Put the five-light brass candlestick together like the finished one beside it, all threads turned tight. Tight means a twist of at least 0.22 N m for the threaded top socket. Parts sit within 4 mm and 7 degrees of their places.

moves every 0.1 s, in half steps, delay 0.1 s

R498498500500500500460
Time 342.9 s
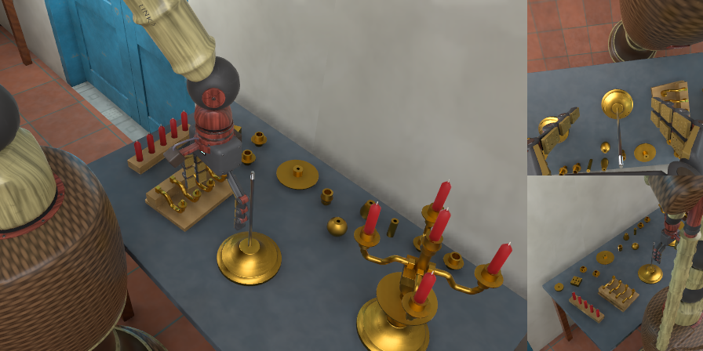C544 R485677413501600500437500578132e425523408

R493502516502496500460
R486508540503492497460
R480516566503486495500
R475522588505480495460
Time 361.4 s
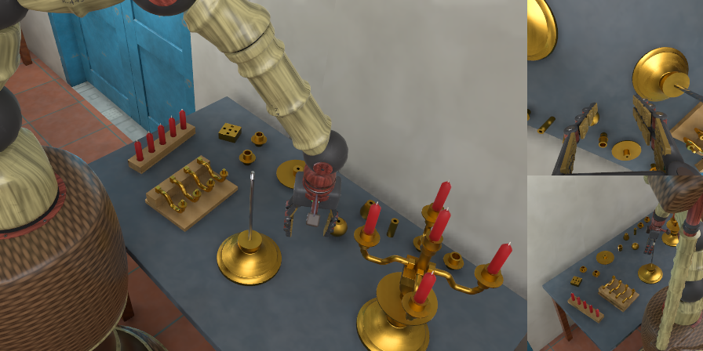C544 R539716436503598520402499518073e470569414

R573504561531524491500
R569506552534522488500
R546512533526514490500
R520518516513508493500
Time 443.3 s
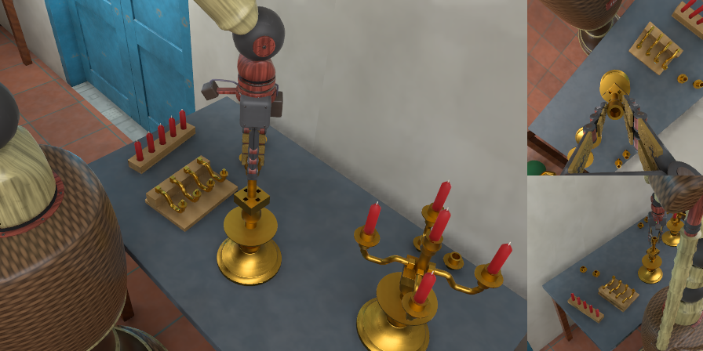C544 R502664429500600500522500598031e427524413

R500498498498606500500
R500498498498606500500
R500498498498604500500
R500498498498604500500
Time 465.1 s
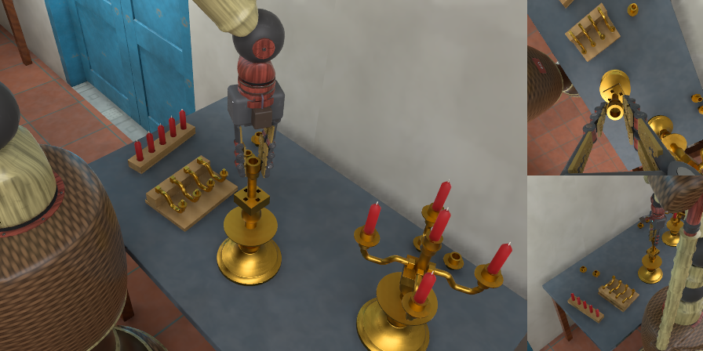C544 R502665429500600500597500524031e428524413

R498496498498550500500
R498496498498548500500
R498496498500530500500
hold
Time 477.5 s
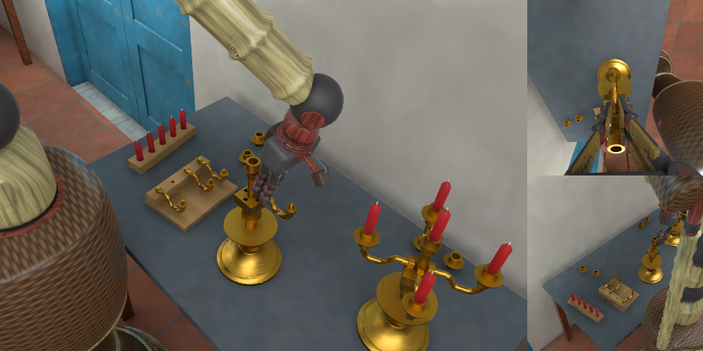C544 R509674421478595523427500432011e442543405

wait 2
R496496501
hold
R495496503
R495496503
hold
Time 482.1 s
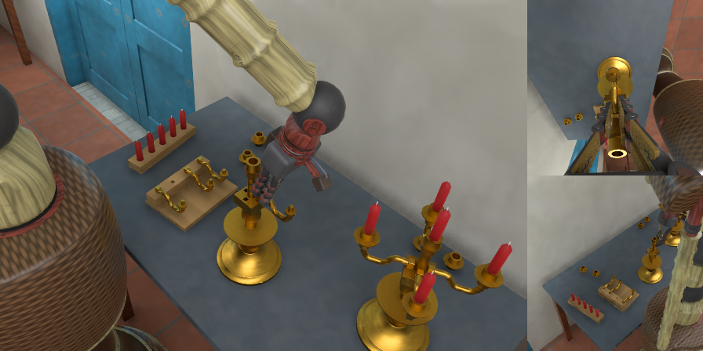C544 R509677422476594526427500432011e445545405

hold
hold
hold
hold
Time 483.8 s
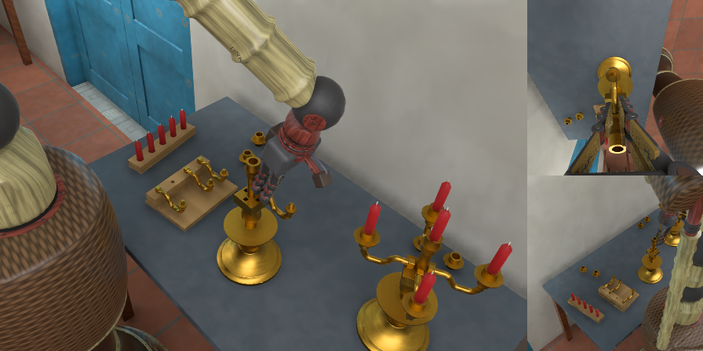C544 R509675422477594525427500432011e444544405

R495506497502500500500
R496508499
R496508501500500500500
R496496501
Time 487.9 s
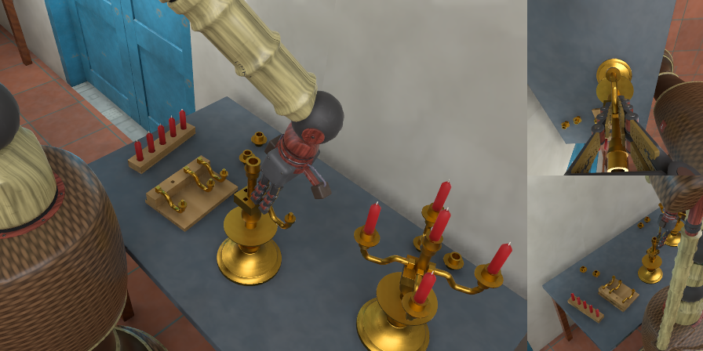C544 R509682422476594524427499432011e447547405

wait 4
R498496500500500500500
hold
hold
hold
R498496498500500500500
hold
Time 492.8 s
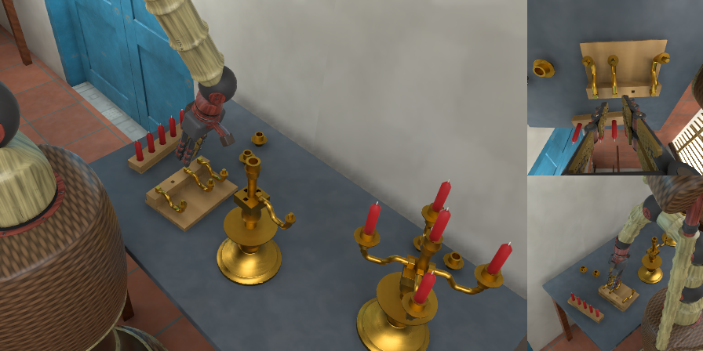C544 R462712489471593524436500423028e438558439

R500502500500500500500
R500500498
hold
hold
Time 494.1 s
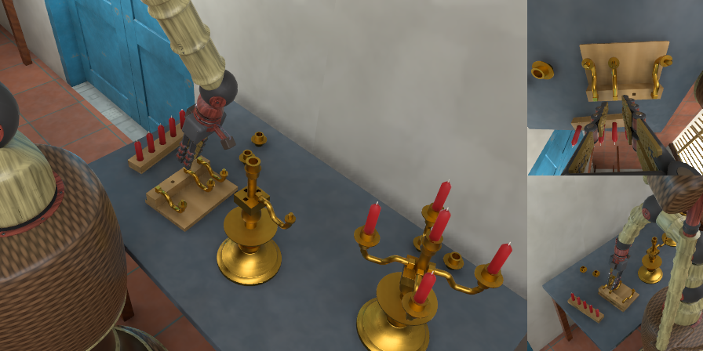C544 R463717488471593524436500423028e441562441

R501540496500500498500
R499536496
R499530496500500498472
R500516498
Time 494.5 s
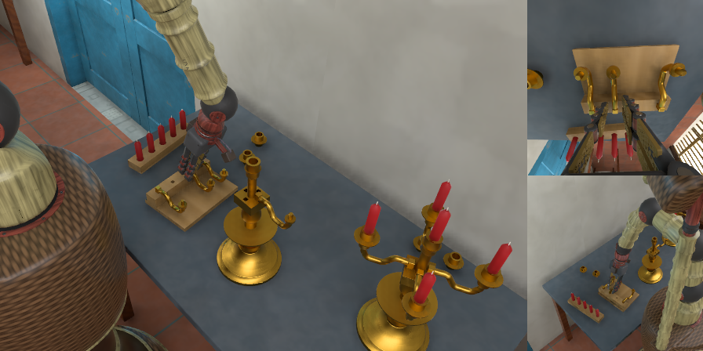C544 R463725488471593523436500423028e444568443

R500504498
R500500498
hold
hold
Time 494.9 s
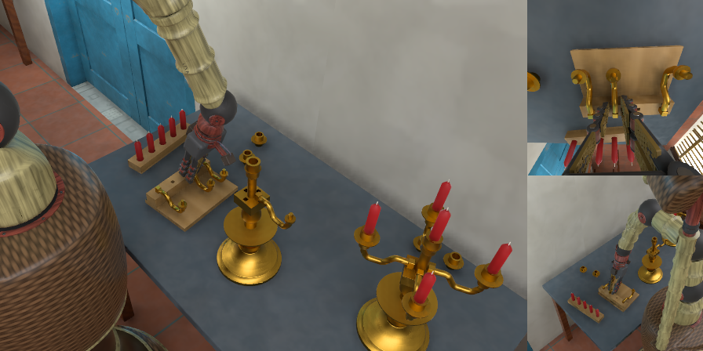C544 R463726488472593523436500423015e444569443

hold
hold
hold
R500482498
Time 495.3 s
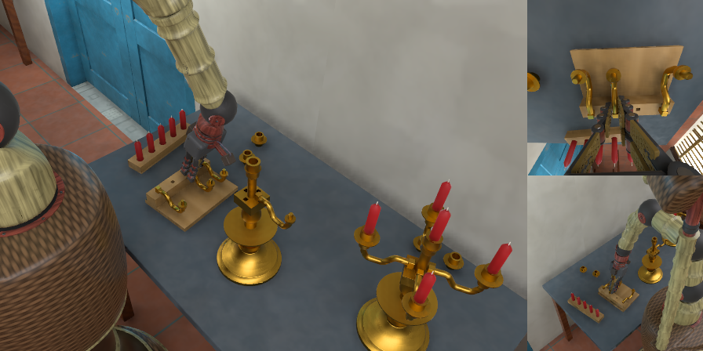C544 R463727488472593523436500423011e444569443

R500468498
R500462498
R499460496
R503444493500504502500
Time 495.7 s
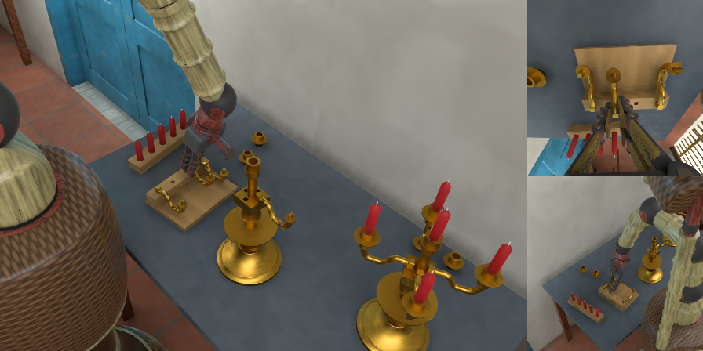C544 R463720488472593523436500423011e441564441

R506430482500510502500
R516428453500530500500
R526436426498550498500
R531442411498560500500
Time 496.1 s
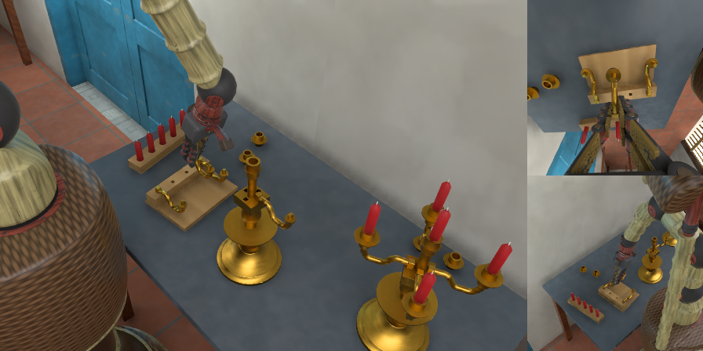C544 R466705479478593529421501439011e434552430

R533444409498560500500
R533444411496560501500
R532442415494560499500
R532438417496558499500
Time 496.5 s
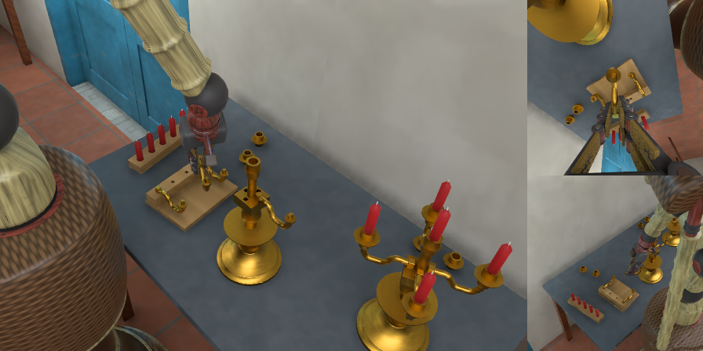C544 R474693459493593535402500480011e424541416

R530436415496558501500
R532438413496560501500
R535444410496562501500
R537450408497564503500
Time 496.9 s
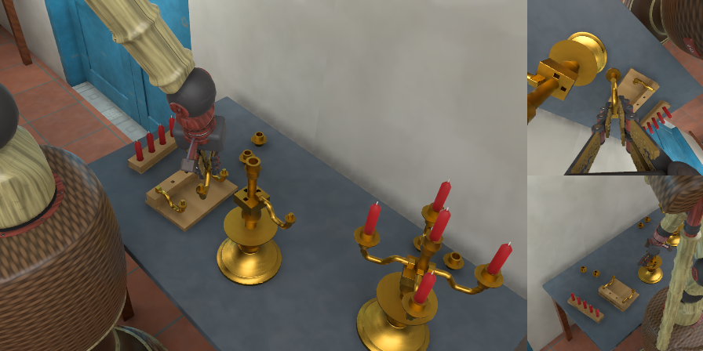C544 R480680441509594534403500525011e412532408

R538458405497564503500
R545468410494564501500
R548478423496562501500
R545492461496542501500
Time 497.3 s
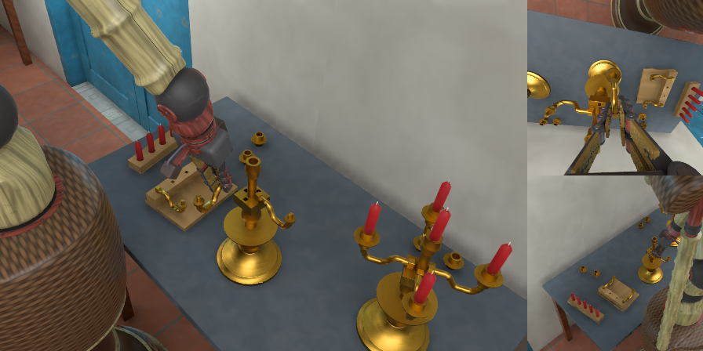C544 R490673422522594525425499567011e409527405

R532506497498518500500
R521508510
R510502506
R502498502
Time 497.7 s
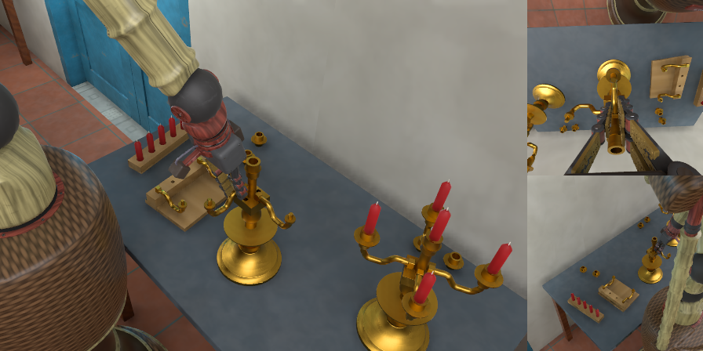C544 R495675422523595523431500572011e414528405

R498498500500502500500
hold
hold
hold
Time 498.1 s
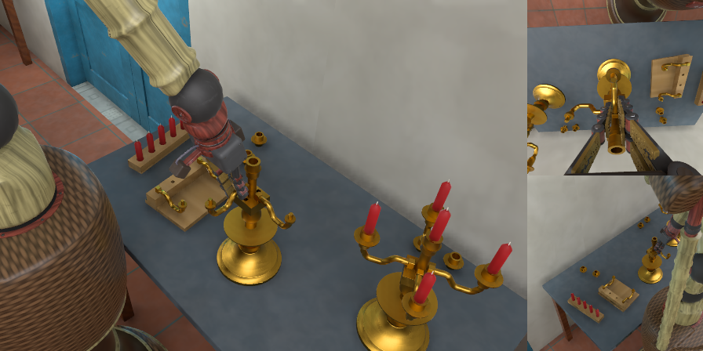C544 R495675422523595523431500573011e414528405

hold
hold
hold
R496496501
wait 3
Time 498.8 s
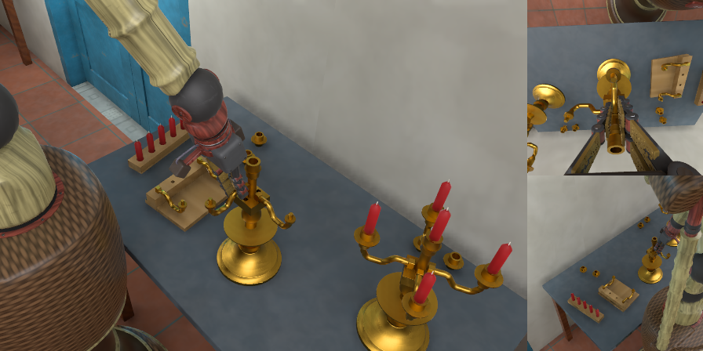C544 R495675422523595523431500573011e414528405

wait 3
R500500498
R500504498500500498500
R500508498
R498508498
R498508498
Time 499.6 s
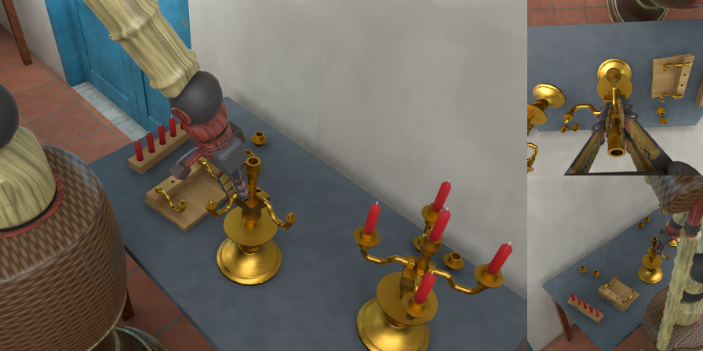C544 R495676422524594522431500573011e415528405

R498508500
R498508500
R498508498
R498508498
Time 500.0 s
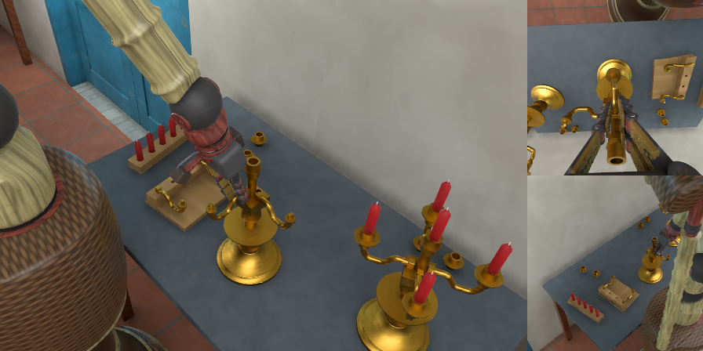C544 R495679422524594522431500573011e416530405

R498508498
R498508498
R498508498
hold
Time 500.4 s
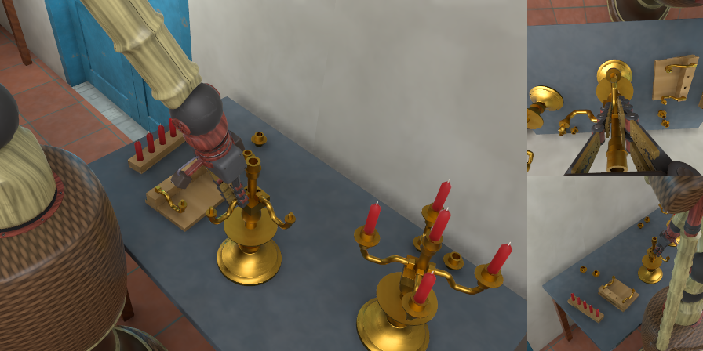C544 R495681422524594522431500573011e418531405

R498496498
hold
hold
hold
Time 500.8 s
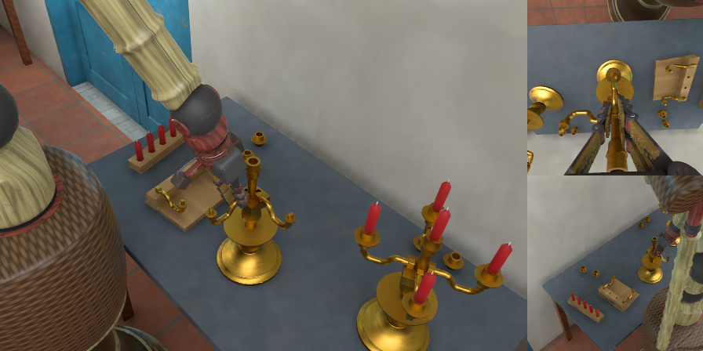C544 R495682422524594522431500573011e418532405

hold
R498496500
R498498500500500500514
hold
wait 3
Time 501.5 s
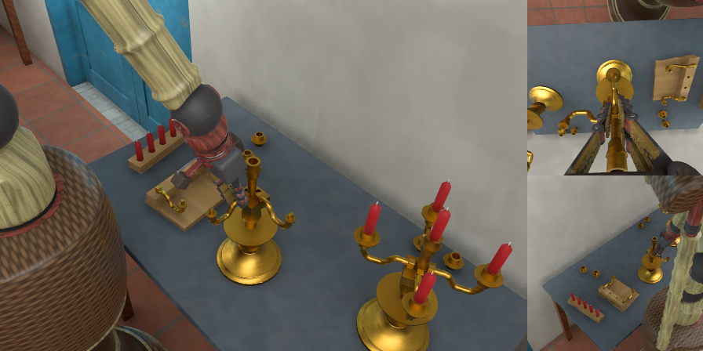C544 R495682422524594522431500573011e418532405

hold
hold
hold
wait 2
R486478493500498500500
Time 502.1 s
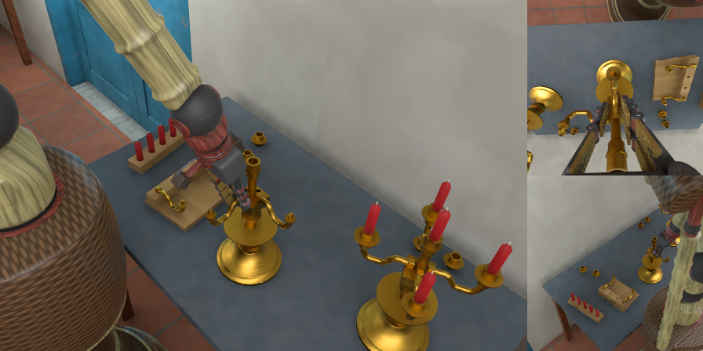C544 R495682422524594522431500573025e418532405

R473462490500492500503
R452468513502472500500
R434490542502452500500
R430512561500440500500
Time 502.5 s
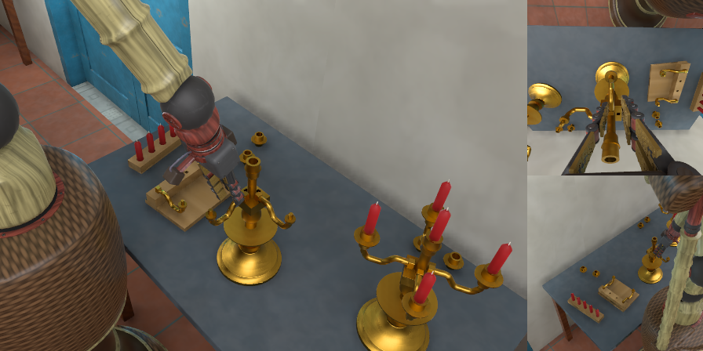C544 R488676424521594526422500562025e408529405

R433526568500436500500
R437536567502434500500
R440544563502434502500
R440550561502434502500
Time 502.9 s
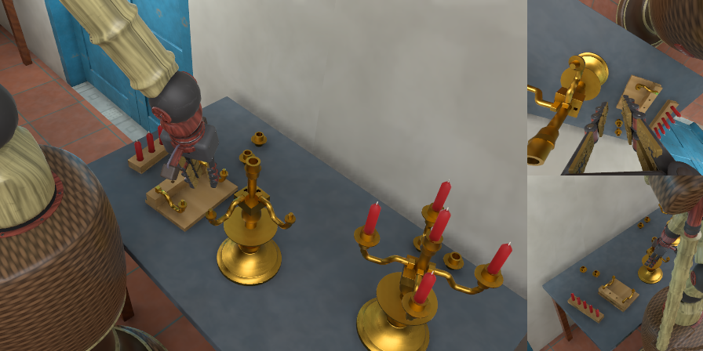C544 R476682437509594532403501525028e408533407

R444554560504436501500
R444556560504436501500
R444554560504436501500
R440550561504436501500
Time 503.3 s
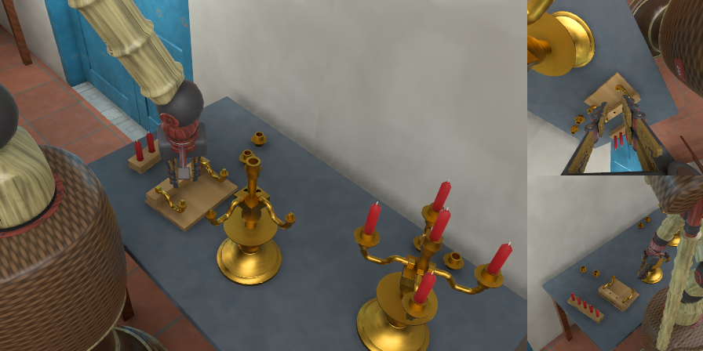C544 R464694450492594533403500477028e416541412

R440548561504436501500
R443546558504440501500
R452546550504448501500
R468538532504468501500
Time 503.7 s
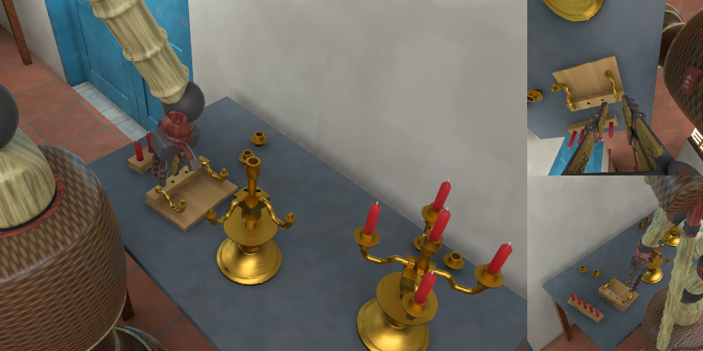C544 R451705464476594526424499435028e423549422

R485530514502486502500
R494518501502494500500
R498510498
hold
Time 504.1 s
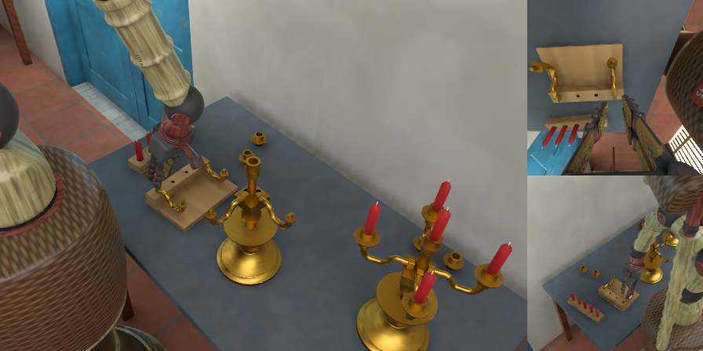C544 R447713469472593523436500423028e426555427

R500500498
hold
hold
hold
hold
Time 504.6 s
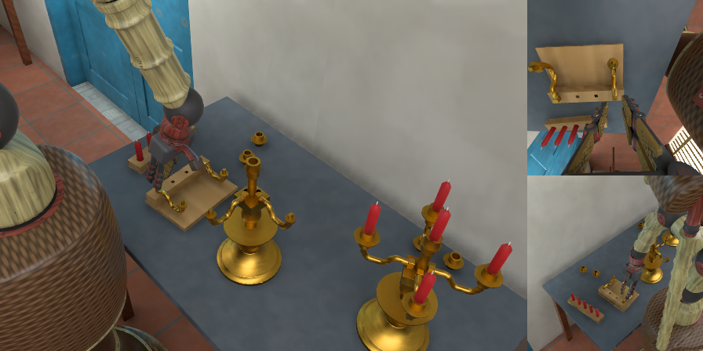C544 R447713469472593523436500423028e426556427

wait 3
R502516498
R502532498
R500540498
R499540496
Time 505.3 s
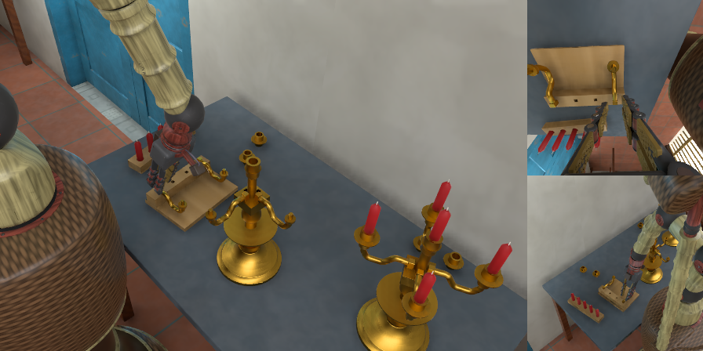C544 R447719469472593523436500423028e430560429

R499534496
R500526498502500500472e519522510
R500516498e517512511
Re512504510
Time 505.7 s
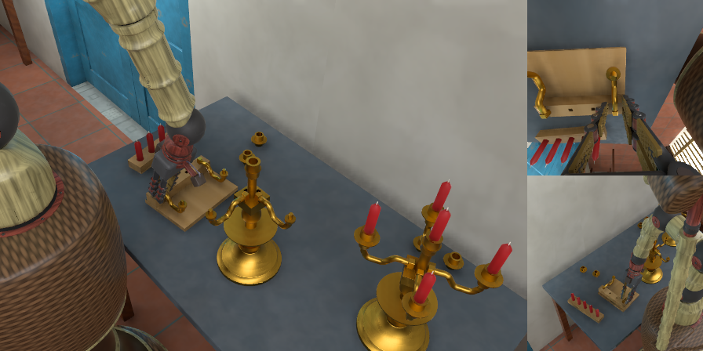C544 R447726469471593524436500423028e432565431

hold
R500498498
hold
hold
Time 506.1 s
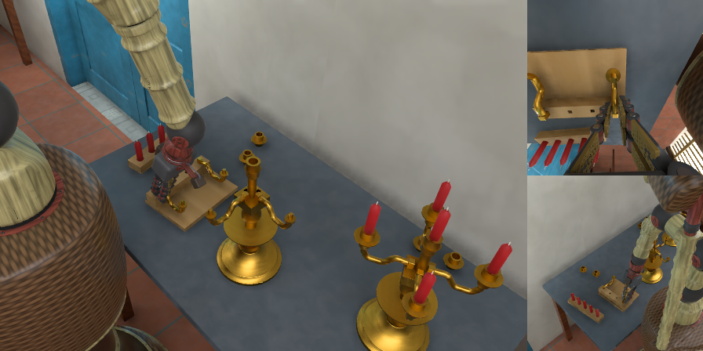C544 R447726469472593524436500423012e434565431

hold
hold
R500484498
R500470498
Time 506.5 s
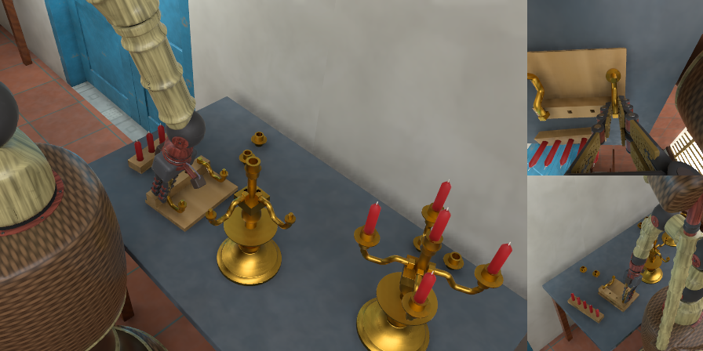C544 R447726469472593524436500423011e434565431

R500462498
R500460498
R502448498498504500500
R505436495498512498500
